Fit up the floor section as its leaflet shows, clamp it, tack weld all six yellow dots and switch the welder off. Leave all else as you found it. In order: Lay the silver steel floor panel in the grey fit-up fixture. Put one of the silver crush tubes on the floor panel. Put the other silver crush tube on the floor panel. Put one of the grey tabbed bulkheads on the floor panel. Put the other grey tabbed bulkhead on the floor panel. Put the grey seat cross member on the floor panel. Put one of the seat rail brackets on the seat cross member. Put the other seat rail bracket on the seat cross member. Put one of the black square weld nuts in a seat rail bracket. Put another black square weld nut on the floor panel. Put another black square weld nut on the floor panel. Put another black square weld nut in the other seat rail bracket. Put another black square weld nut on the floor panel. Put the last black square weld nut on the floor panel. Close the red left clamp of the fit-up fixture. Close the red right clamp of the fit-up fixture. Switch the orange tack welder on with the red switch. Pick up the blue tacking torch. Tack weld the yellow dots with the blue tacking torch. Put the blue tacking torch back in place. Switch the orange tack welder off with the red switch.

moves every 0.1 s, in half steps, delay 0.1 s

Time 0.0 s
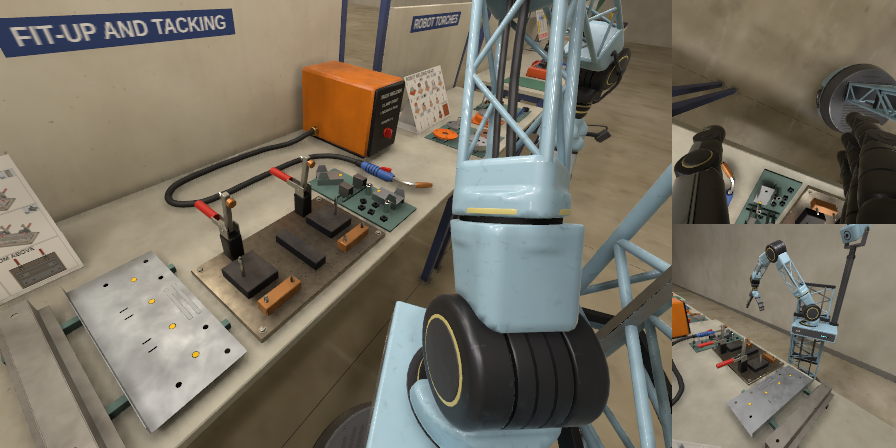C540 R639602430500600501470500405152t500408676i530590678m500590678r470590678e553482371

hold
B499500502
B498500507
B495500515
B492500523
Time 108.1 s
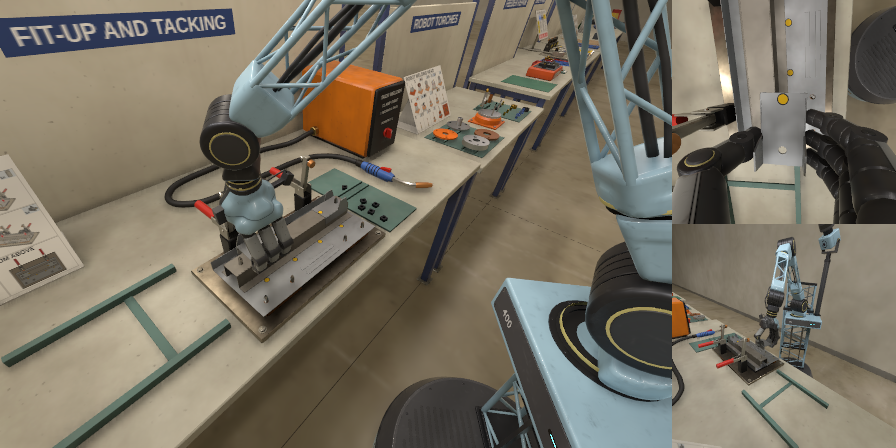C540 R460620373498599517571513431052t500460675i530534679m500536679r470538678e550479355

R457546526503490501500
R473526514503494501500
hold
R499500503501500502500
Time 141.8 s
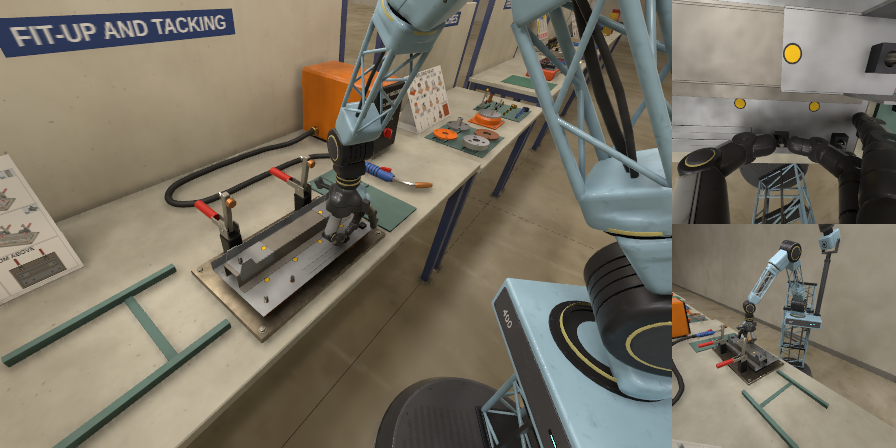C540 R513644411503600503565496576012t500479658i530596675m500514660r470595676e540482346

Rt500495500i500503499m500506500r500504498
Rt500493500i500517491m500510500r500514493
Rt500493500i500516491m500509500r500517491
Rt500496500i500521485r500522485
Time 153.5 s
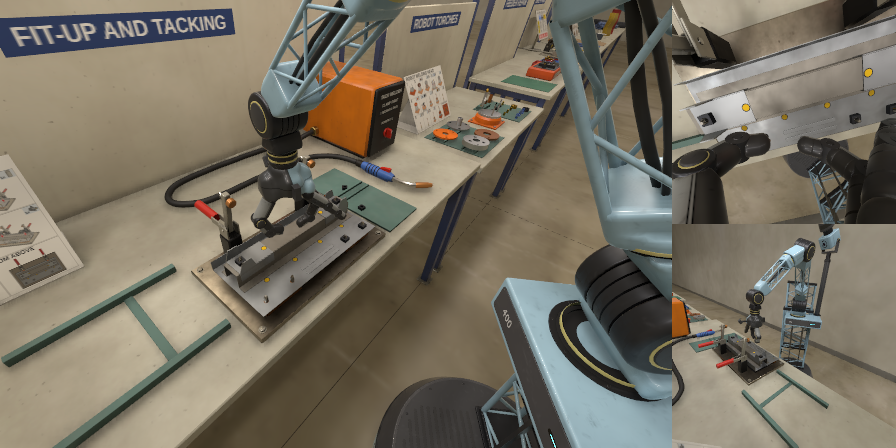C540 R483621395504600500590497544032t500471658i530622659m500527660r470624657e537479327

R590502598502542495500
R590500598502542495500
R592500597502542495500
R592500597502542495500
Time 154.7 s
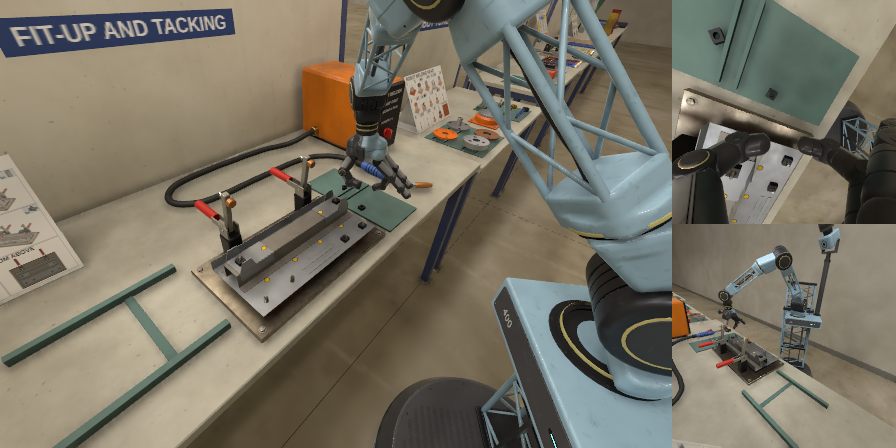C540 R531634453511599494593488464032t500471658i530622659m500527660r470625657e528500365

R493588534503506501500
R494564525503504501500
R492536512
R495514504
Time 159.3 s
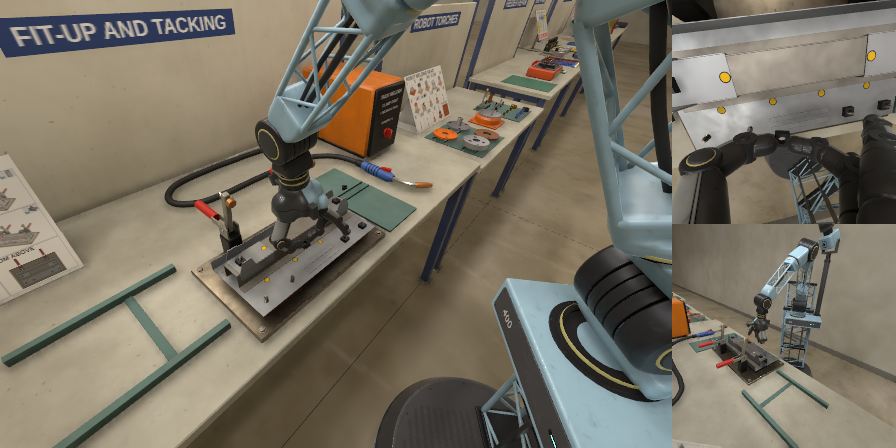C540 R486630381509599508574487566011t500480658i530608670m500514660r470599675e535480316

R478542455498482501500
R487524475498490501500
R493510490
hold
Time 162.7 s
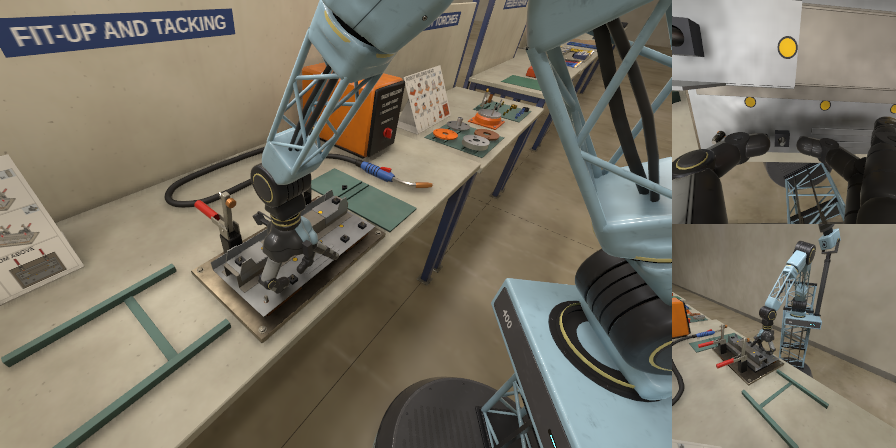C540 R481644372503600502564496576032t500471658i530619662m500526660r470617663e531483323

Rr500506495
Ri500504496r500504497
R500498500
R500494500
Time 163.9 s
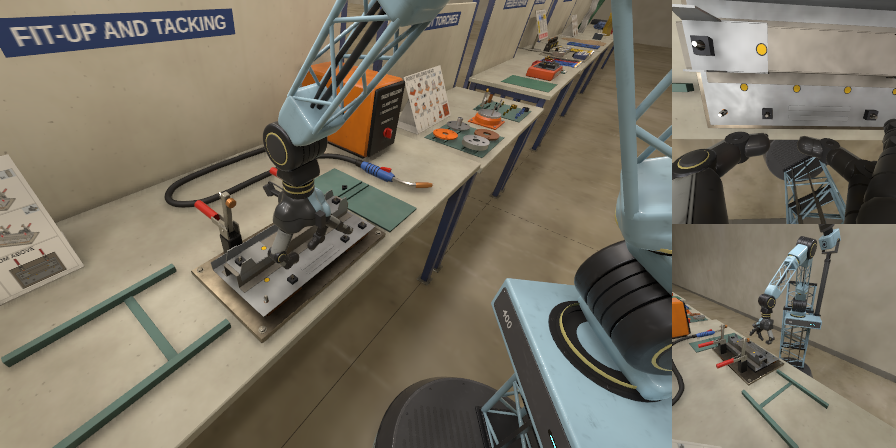C540 R492624379503600503568496574032t500471658i530624657m500526660r470623658e548471322

R539498627500514496500
R538500630501514497500r500502498
R540498629504514498500e483522565
R540500629504514498500
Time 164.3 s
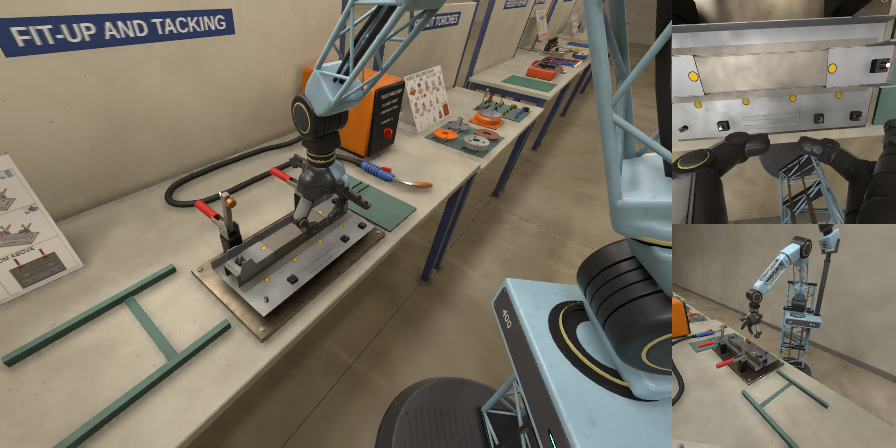C540 R500622403505600502574495567032t500471658i530624657m500526660r470623658e545475334

R538502630503514497500
R537502628503514497500
R538500630504514498500
R538502630504514498500
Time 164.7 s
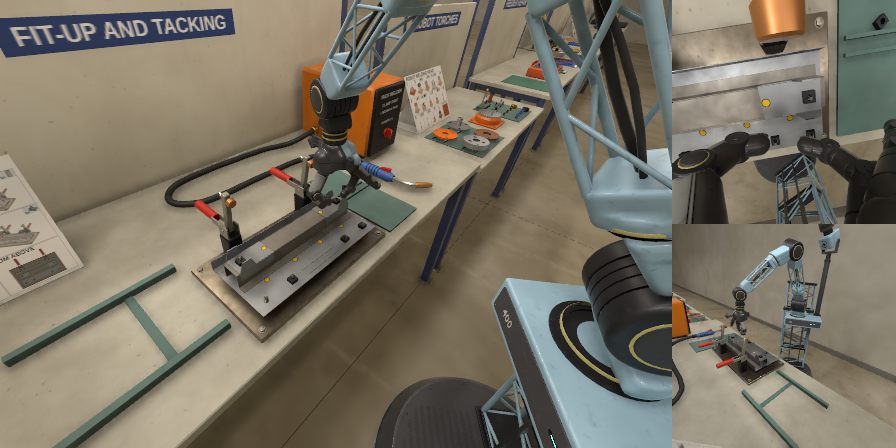C540 R508622430507600503580492559032t500471658i530624657m500526660r470623659e541482348

R536510629504514498500
R528524627504514498500
R522542622504514498500
R515560616504512498500
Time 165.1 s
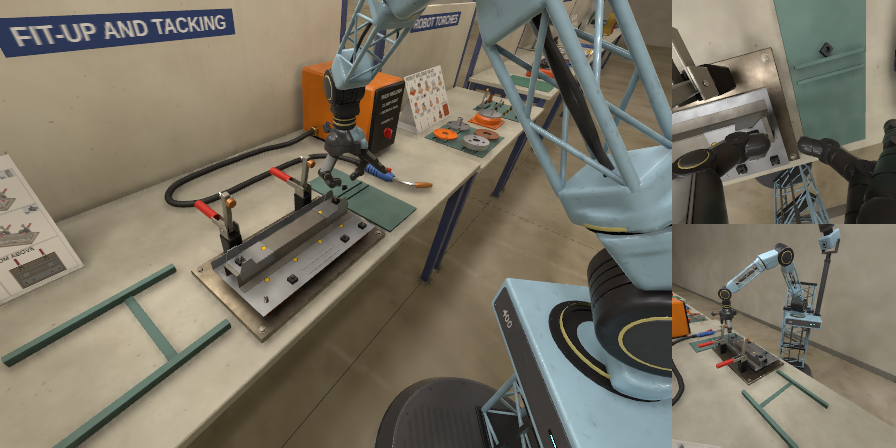C540 R515625456509600504586491550032t500471658i530624657m500526660r470623659e536493365

R507574609504510498500
R503584604504510498500
R500582594504508498500
R499574581503508501500
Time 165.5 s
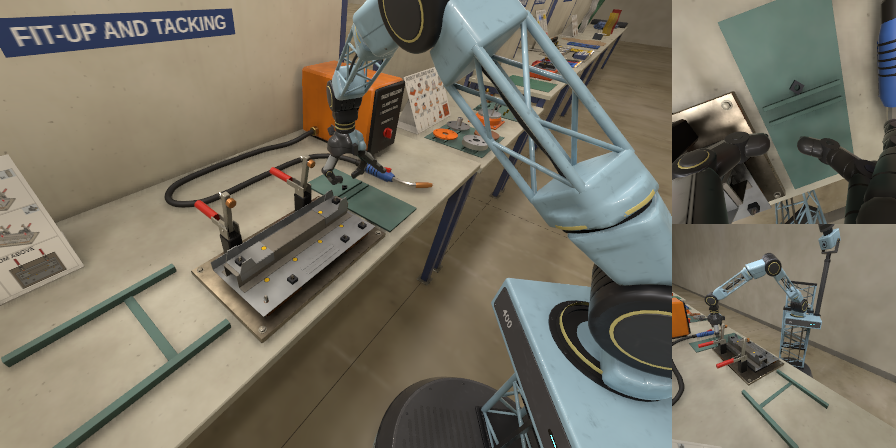C540 R516640478511599504589488544032t500471658i530624657m500526660r470623659e531513382

R499554562
R500536539503504501500
R497518519
hold
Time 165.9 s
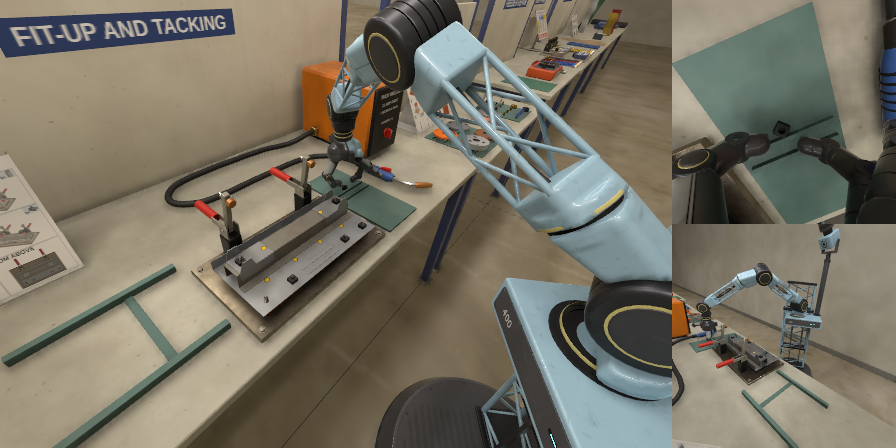C540 R516651490512599504591488540032t500471658i530624657m500526660r470623659e530523391

hold
hold
hold
hold
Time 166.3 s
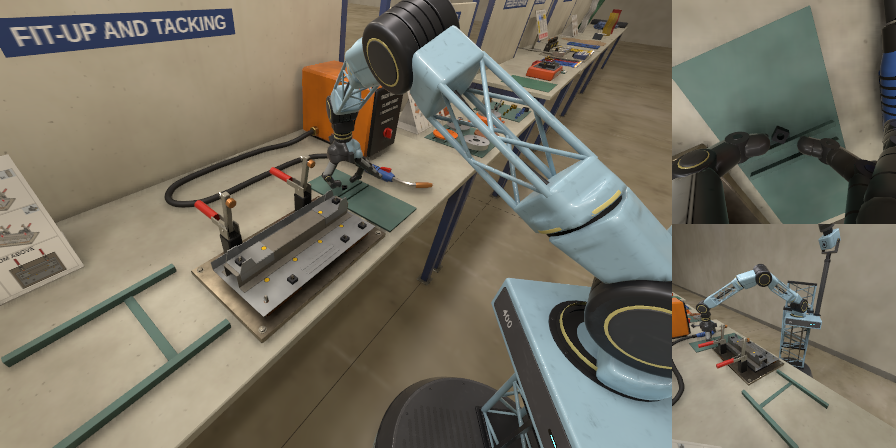C540 R516651490511599504591488540032t500471658i530624657m500526660r470623659e530523390

hold
R499512498500498500500t500504500m500496500r500502498
R497522497t500505500m500495500
R498520496500498500500t500505500m500495500
R497508499t500504500m500495500
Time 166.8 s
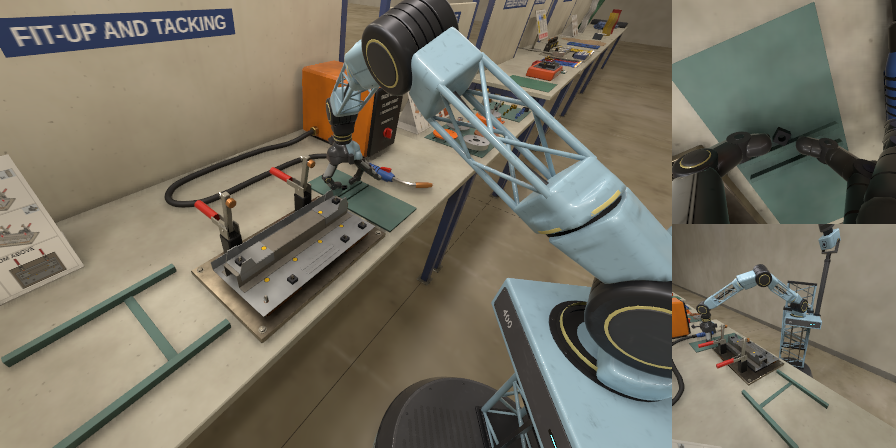C540 R516654490511599504590488541025t500474658i530624657m500523660r470622659e530524391

Rm500495500
R500500500t500503499m500495500
Rt500504499m500495500
Rm500495500
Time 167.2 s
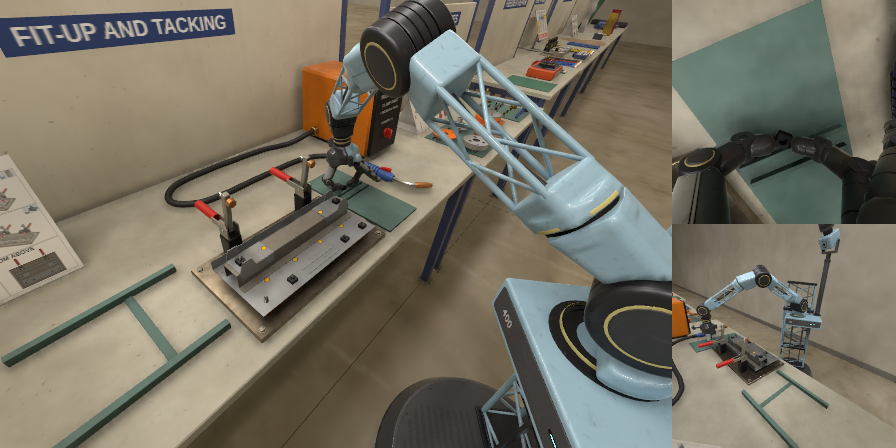C540 R516654490511599504590488542016t500478658i530624657m500517660r470622660e530524391

Rt500504500m500495500
Rt500499500m500499500
Rt500501499i500498502m500496498r500501499
R500500500t500503498i500494505m500494496r500498502
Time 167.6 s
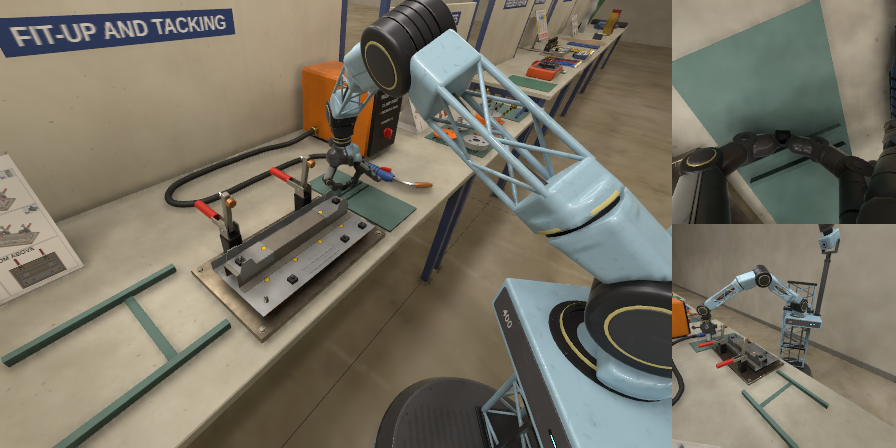C540 R516654489511599505590488541012t500479658i530624657m500515660r470622660e530524391

R500494500t500502498i500493506m500496497r500496503
R500484500t500504498i500492506m500494497r500496504
R500468500i500492506m500493497r500495503
R501452487t500505498i500492506r500496503
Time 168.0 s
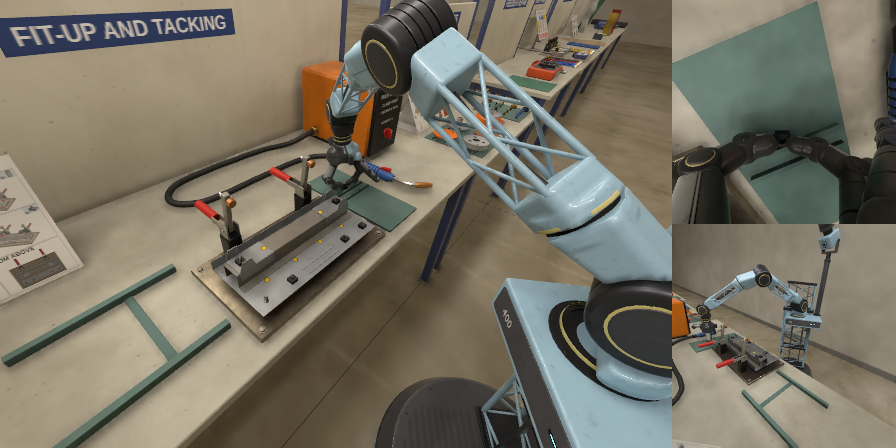C540 R516651490511599505590488542012t500479658i530615665m500514660r470615665e530522390

R503440463500498500500i500492505m500492496r500492505
R506434434500496500500t500506498i500492505r500492505
R506434410500494500500i500492505r500493505
R506438396499492498500i500492505r500492504
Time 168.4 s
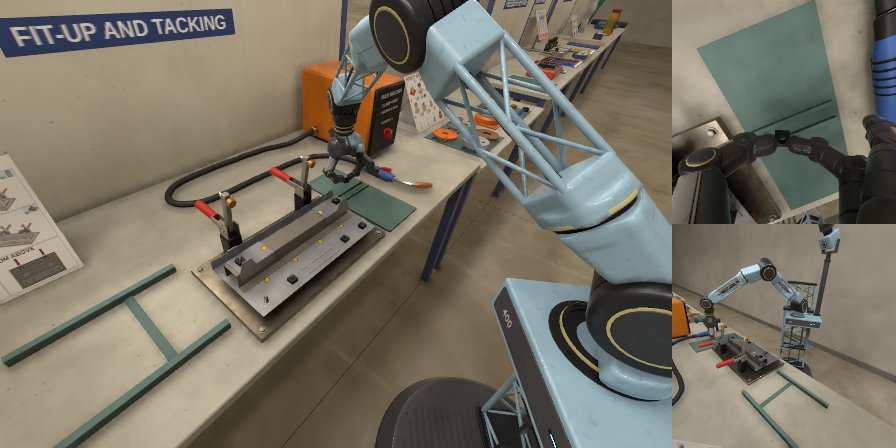C540 R517639478510599505589488544011t500480658i530605671m500514660r470607670e532508379

R506440390499492498500i500492504m500491496r500494503
R506442390499494498500r500498501
R505442388499494498500i500496502r500496502
R500448386497492499500i500497501
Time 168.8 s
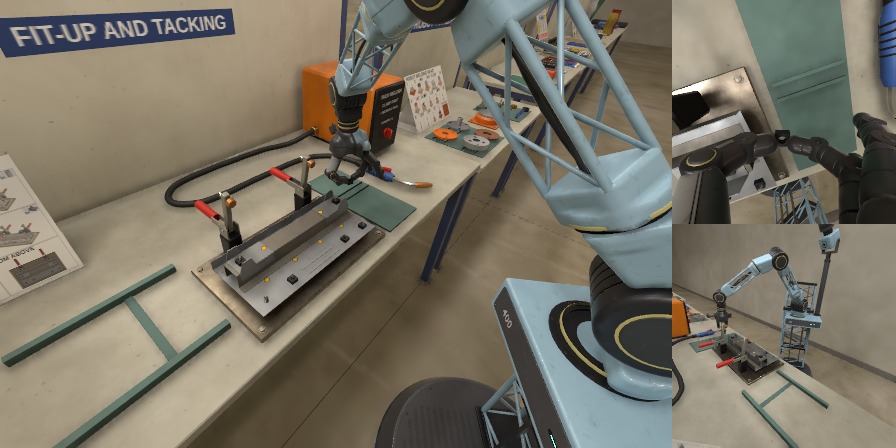C540 R518627456510599507587488548011t500480659i530597675m500514661r470601674e536491361

R492458383497490499500
R483470383497490499500
R474480382498490496500r500498501
R465490382499490498500
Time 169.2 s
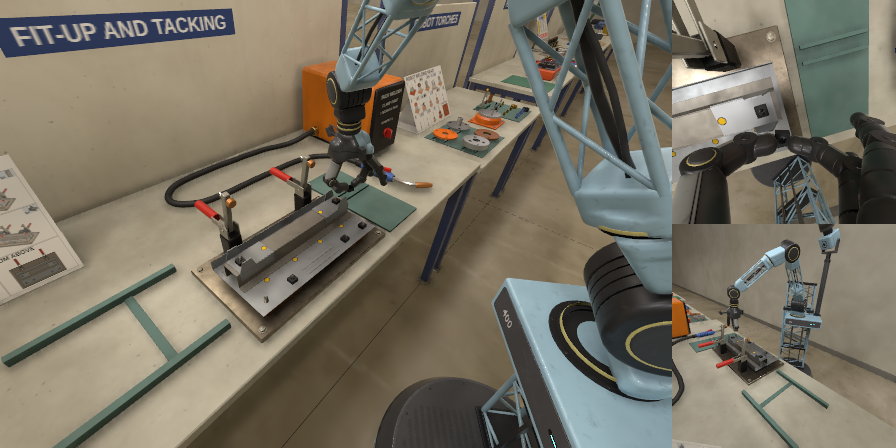C540 R515620433510599507583488554011t500480659i530595676m500514661r470597675e542480344

R459496383499490498500e516470434
R457498384497490499500
R458500385497490499500
R459502383497490499500
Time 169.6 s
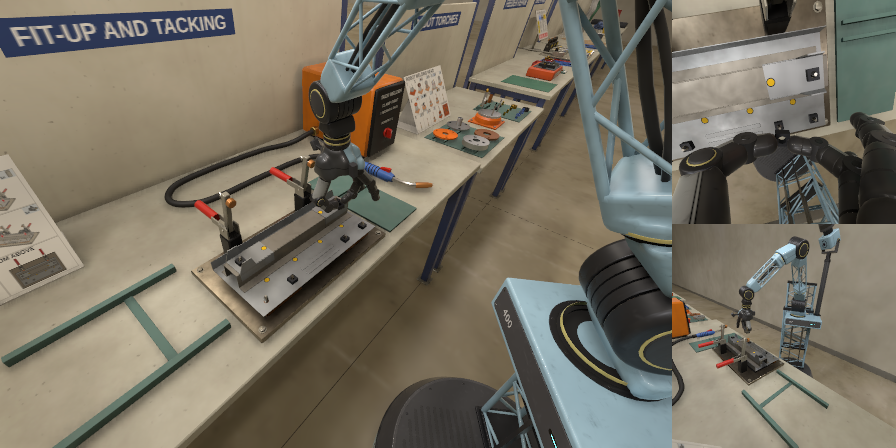C540 R506620409510599507579488560011t500480659i530595676m500514661r470596676e545474331

R459500383500490500500
R456500386500490500500
R452504388500488500500
R446514393497488499500
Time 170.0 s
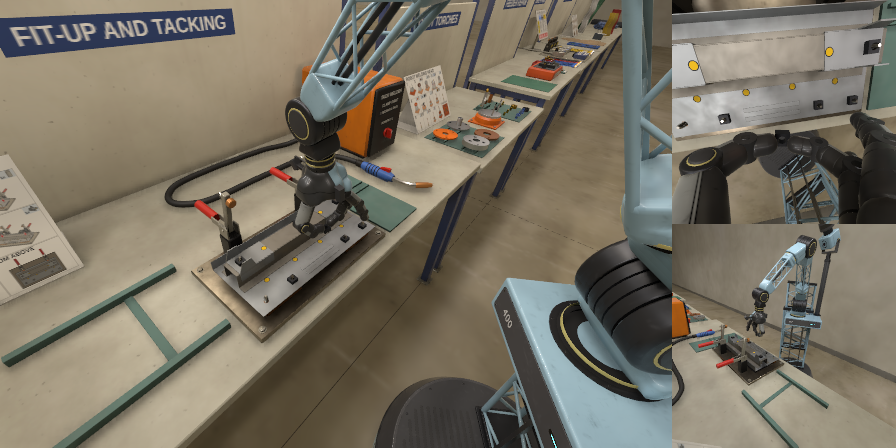C540 R498620386509599509575488566011t500480659i530595676m500514661r470596676e547471318

R436526401497490499500
R426538413497490499500
R418550425500490500500
R419556436500490500500
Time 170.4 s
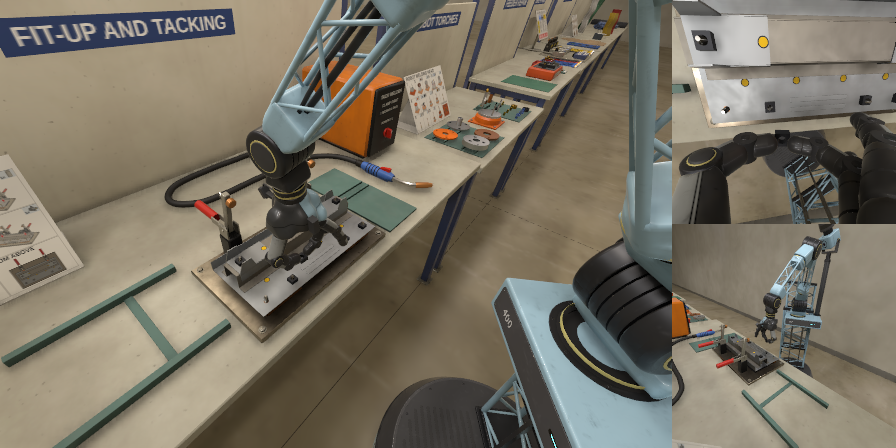C540 R483627367509599509569487571011t500480659i530595676m500514661r470596676e539476310

R419556446499490503500
R433546458499492503500
R452534471
R473520484
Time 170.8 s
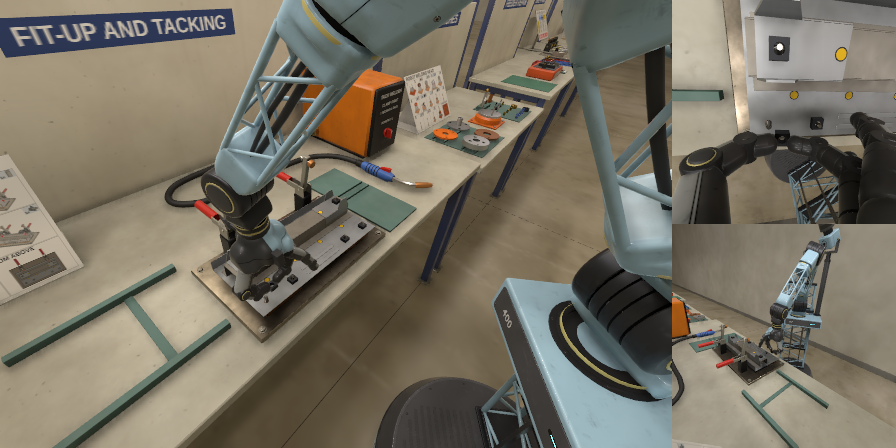C540 R470637358509599509566487574011t500480659i530595676m500514661r470596676e529484306

R487508495499498503500
hold
hold
hold
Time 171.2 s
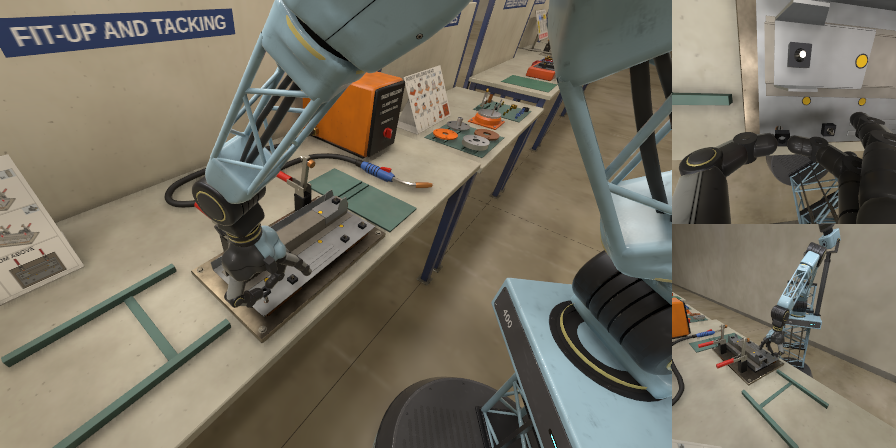C540 R468638357508599509565488575011t500480659i530595676m500514661r470596676e528485306

hold
R502500499496500502500
R502502499493500503500
R502504499492498506500
R502506499492498506500
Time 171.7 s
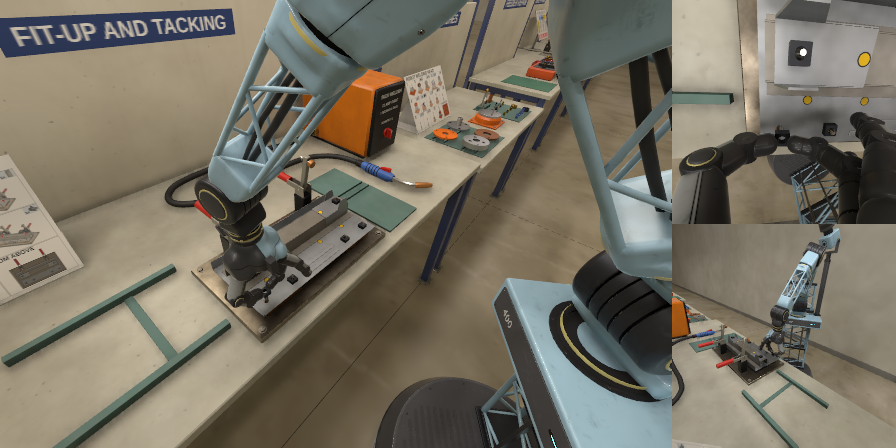C540 R468638357507600506565491575011t500480659i530595676m500514661r470596676e529484309

R502508499
R502512499496500502500
R500516500
R500518500
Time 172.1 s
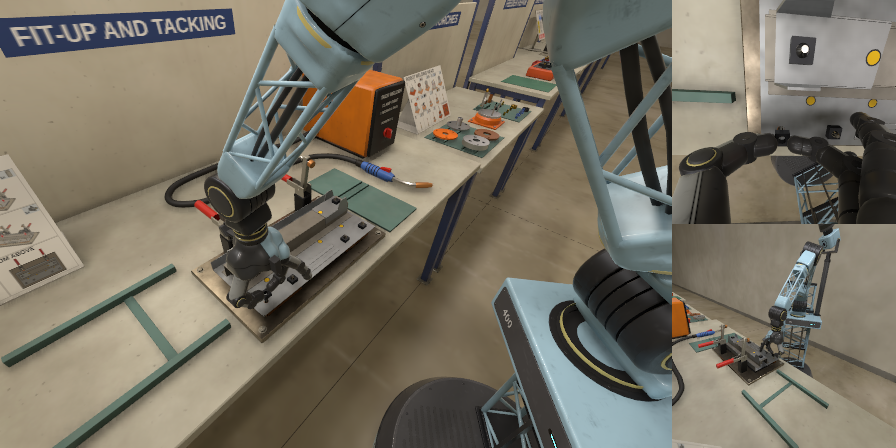C540 R469640357504600503565495576011t500480659i530595676m500514661r470596676e528485312

R500518500
R502518499
hold
hold
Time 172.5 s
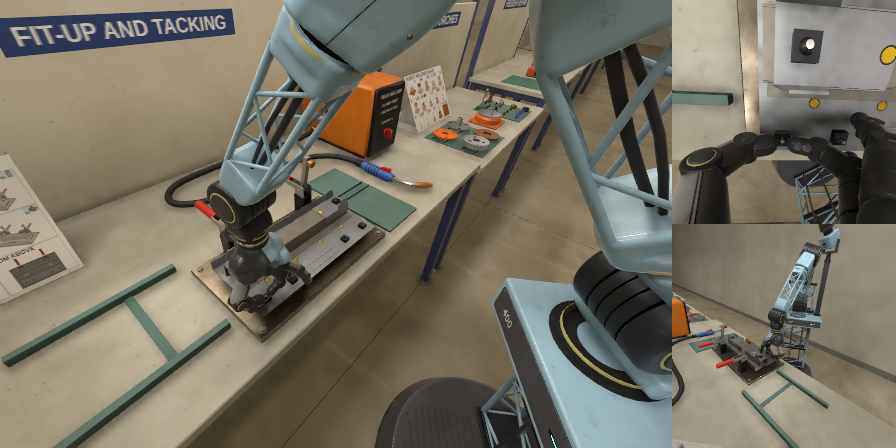C540 R468644357504600503565495576011t500480659i530595676m500514661r470596676e526486313

R500502500
hold
hold
Rt500503498m500496498
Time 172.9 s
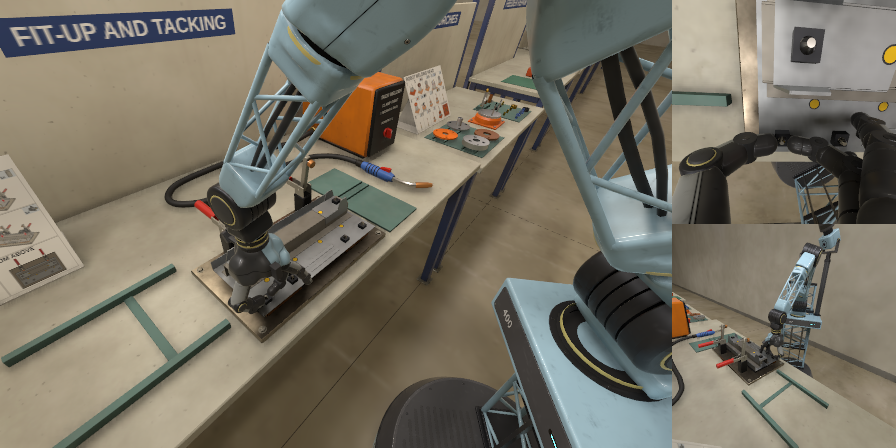C540 R468644357504600503565495576011t500480659i530595676m500514661r470596676e526486312

Rt500501500m500499500
Rt500499500m500501500
hold
Rt500498500m500502500
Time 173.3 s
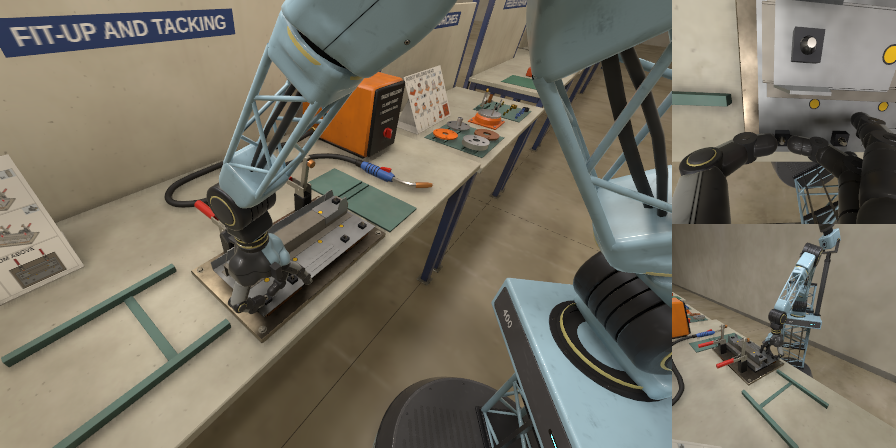C540 R468644357504600503565495576012t500479659i530595676m500514661r470596676e526486312

Rt500498500m500502500
Rt500495500i500502499m500506500r500502499
Rt500493499i500512494m500509499r500515492
Rt500495499i500518490r500517490
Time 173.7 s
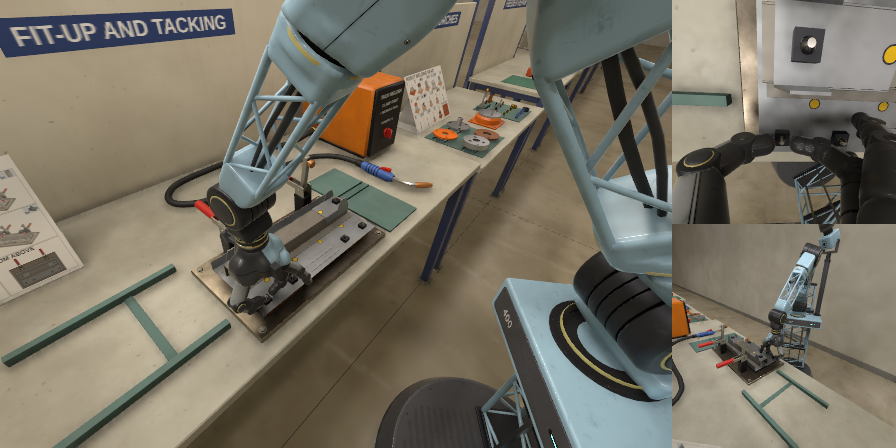C540 R468644357504600503565495576022t500475658i530599674m500520661r470601674e526486312

Rt500498500i500524484m500504500r500515490
Ri500518487m500501500r500511492
Rt500501500r500512491
R500498500r500509493
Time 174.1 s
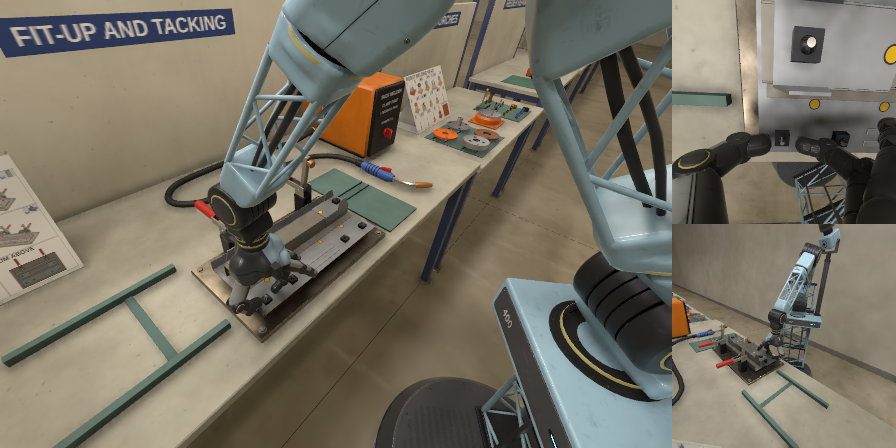C540 R468644357504600503565495576028t500473658i530623659m500524660r470620661e526486313

R500496500
R500490500i500501499r500502498
R500480500
R500464500
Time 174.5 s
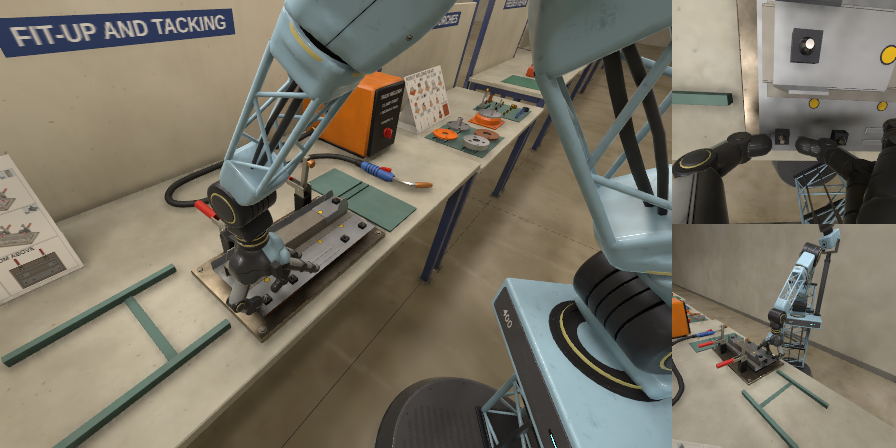C540 R469642357504600503565495576027t500474658i530624657m500524660r470624658e527485313

R497450503
R495448504
R496460506
R497474503
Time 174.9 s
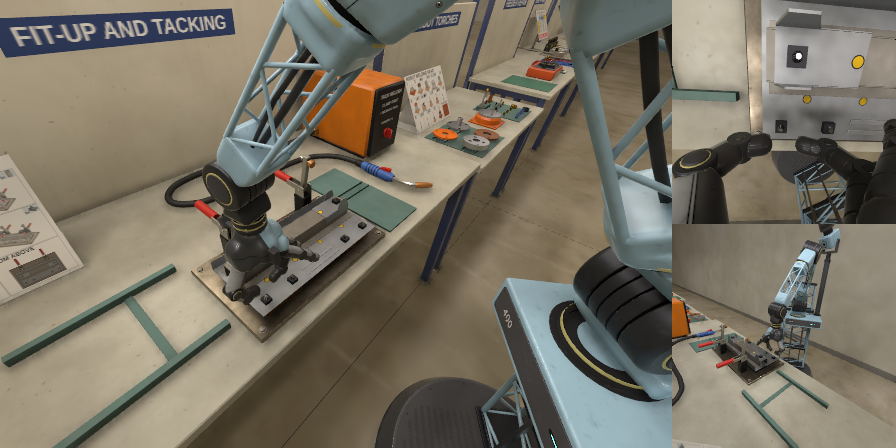C540 R468633357504600503565496576027t500474658i530624657m500524660r470624657e533481311

hold
hold
hold
hold
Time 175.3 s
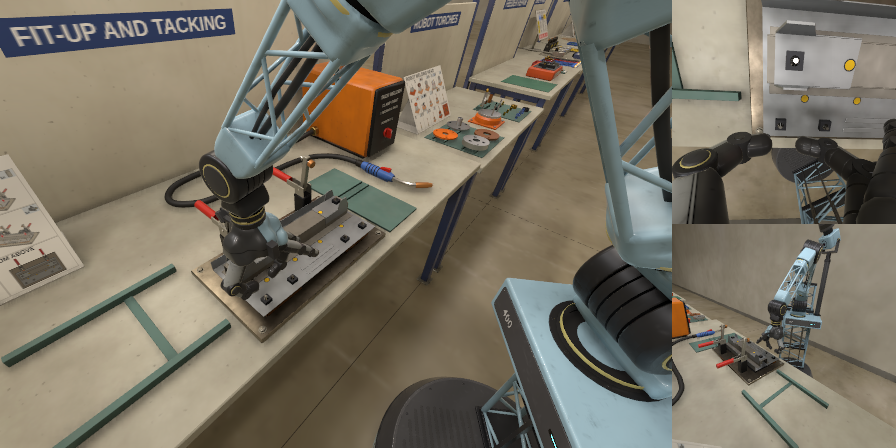C540 R468631358504600503565495576027t500474658i530624657m500524660r470624657e533480311

R495484504t500502500m500498500
R489466514t500505500m500495500
R476440526m500495500
R468422536t500504500m500495500
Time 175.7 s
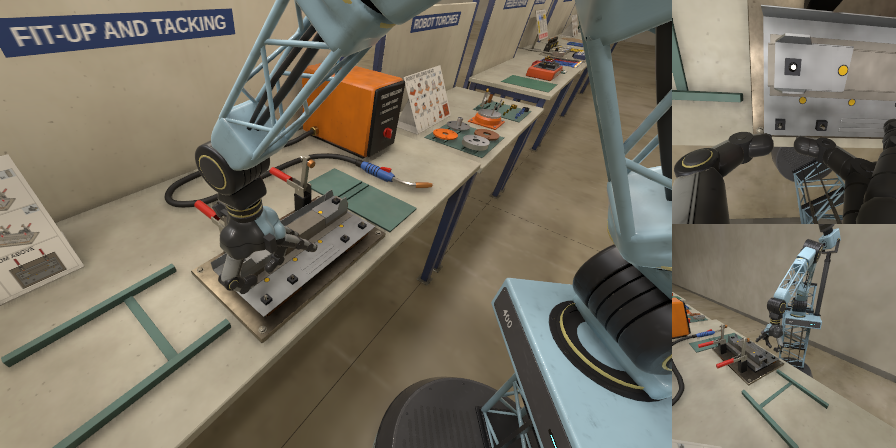C540 R466625360504600503565495576020t500477658i530624657m500520660r470624657e535479312

R460404544t500503500m500495500
R458394549t500503500m500495500
R454392554498502501500t500503500m500495500
R449400558t500504500m500495500
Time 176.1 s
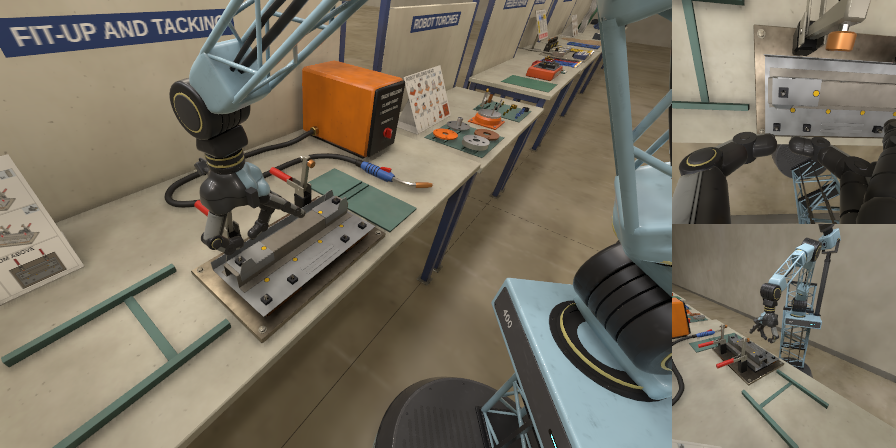C540 R457604370504600502565496576011t500480658i530624657m500514660r470624657e538477314

R438422572t500504500m500495500
R426448585t500504500m500495500
R417476594498500501500t500505500m500495500
R414494597499500503500t500505500
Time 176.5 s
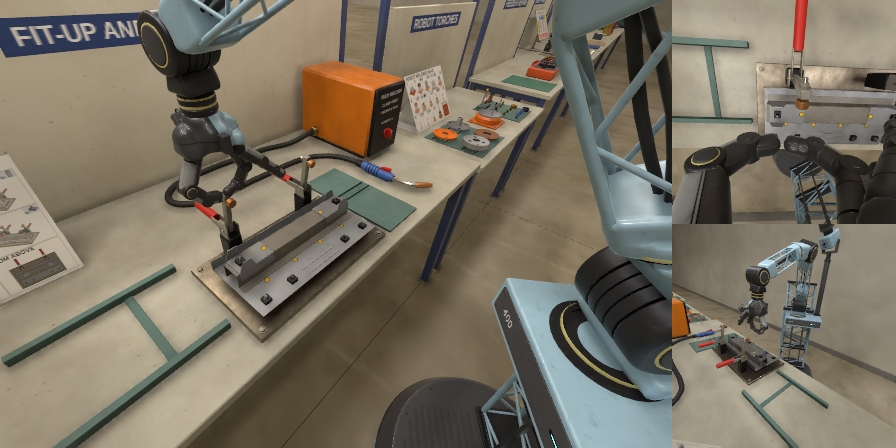C540 R443592385504600502565496576001t500485659i530624657m500509660r470624657e530484322

R414502597t500505500
R414508597499500503500t500505499
R417522594t500502498i500497502m500496498r500497502
R424542589498500505500i500494505r500494505
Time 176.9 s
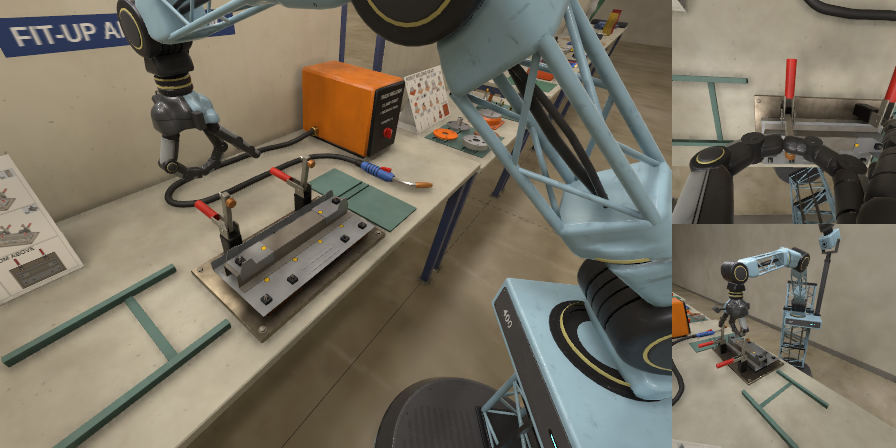C540 R426593405503600501565497576000t500488659i530623658m500508661r470623658e516501337

R435572575i500494505r500492506
R447596563i500495504r500493505
R456614553i500494504r500494505
R459620547t500502499i500494504r500496503
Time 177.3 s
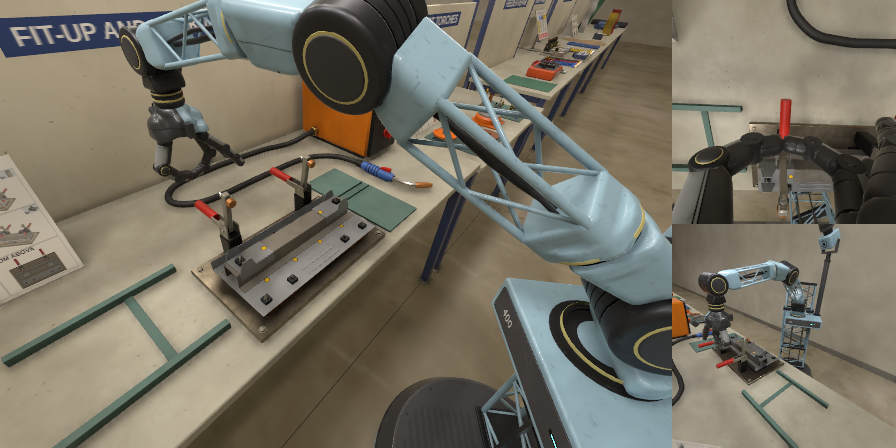C540 R415609418502600500565498576000t500487658i530616663m500507660r470615664e506522351

R463612540500500504500r500496503
R468600536i500497502m500497498r500497502
R475576528t500501499i500498502
R484554518i500498502
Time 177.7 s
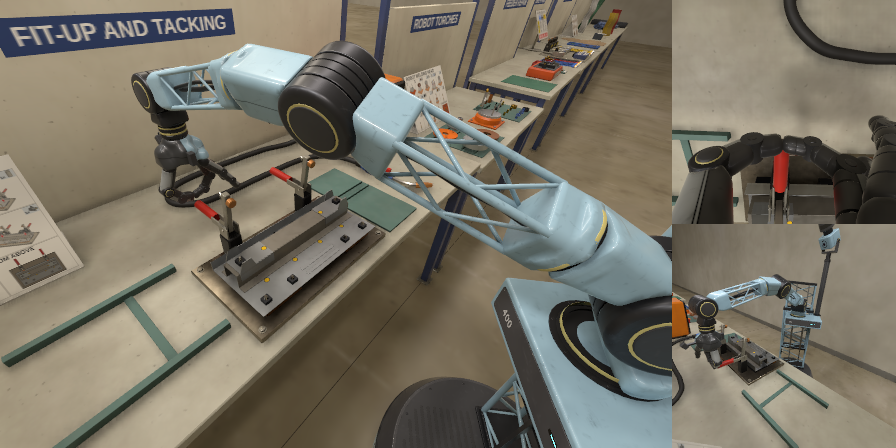C540 R409629426501600500565499576000t500487658i530612666m500507660r470611667e501540359

R491528509r500499501
Rm500498499
hold
hold
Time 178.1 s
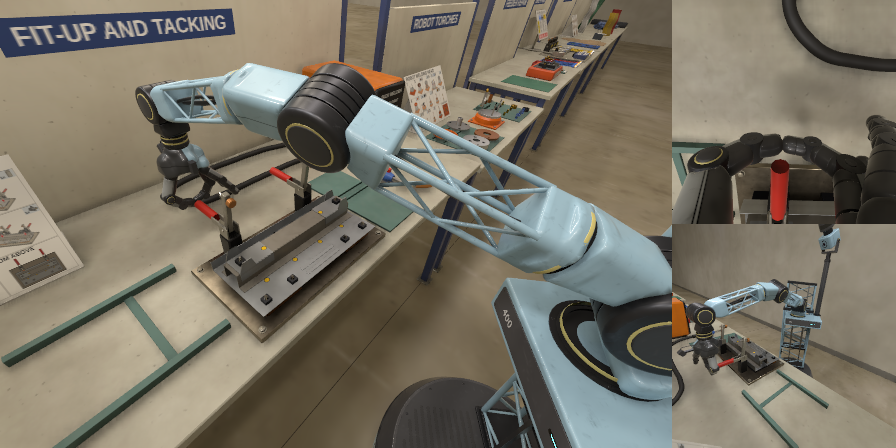C540 R407632427500600500565500576000t500487658i530610668m500507660r470611668e500543361

hold
R505526498
R512548492t500501499
R521546484
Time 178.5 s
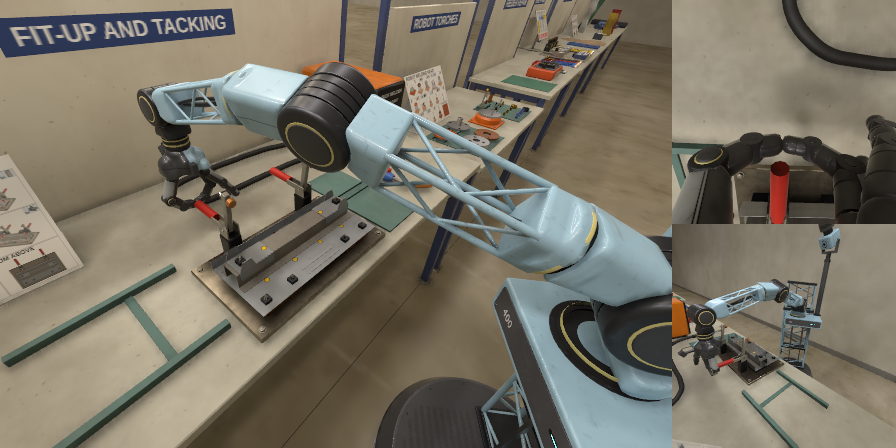C540 R408637426500600500565500576000t500487658i530610668m500507660r470611668e500543360

R530520474
R538492468
R537478466
R527456477
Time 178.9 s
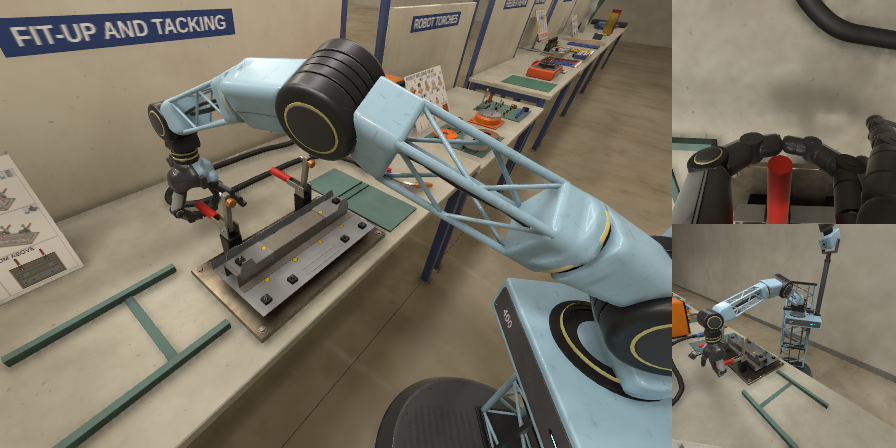C540 R415638420500600500565500576000t500487658i530610668m500507660r470610668e502532353

R518436486
R512420492t500505496i500501499m500495496r500501499
R516410491t500512492i500499500m500485490r500499500
R521412484t500517489i500495503m500478484r500496502
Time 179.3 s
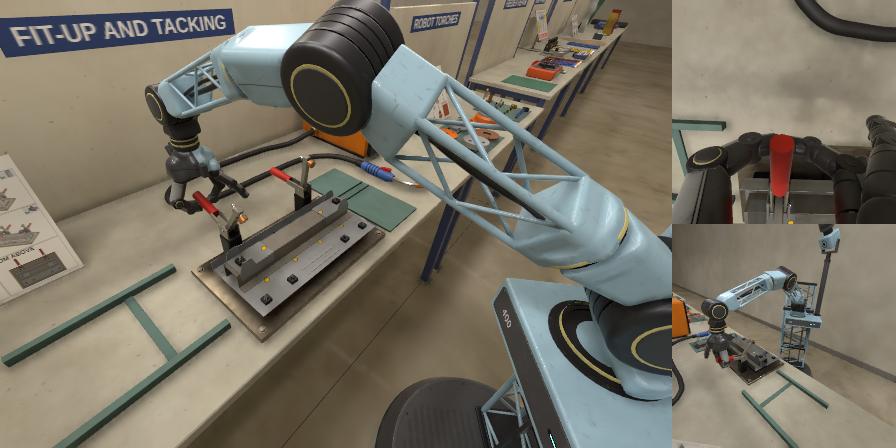C540 R418624417500600500565500576000t500486658i530610668m500505658r470610668e505521349

R526420480i500493504r500492505
R533432472i500493504r500492505
R537440470t500515490i500492504m500479485r500492505
R538450468i500493504r500493503
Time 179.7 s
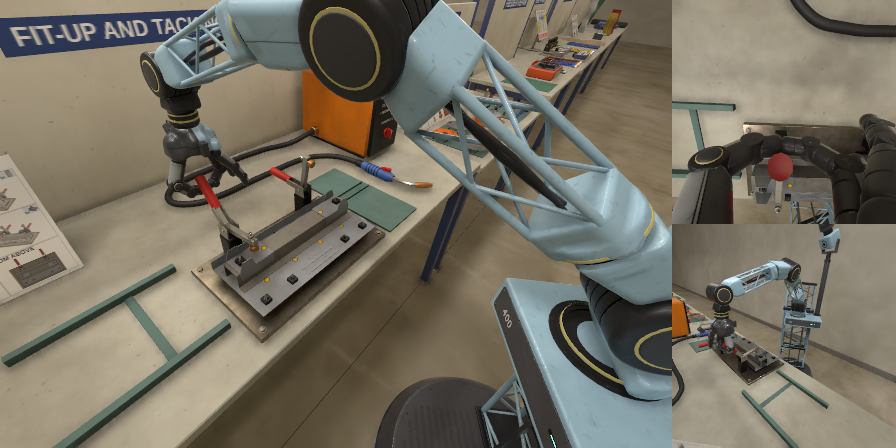C540 R424610412500600500565500576000t500488657i530602672m500504658r470602673e511509344

R536460468i500494503r500495502
R532470473i500495503r500496502
R527478477t500513491i500493503m500482487r500494503
R520486482t500509494i500491504m500487492r500491504
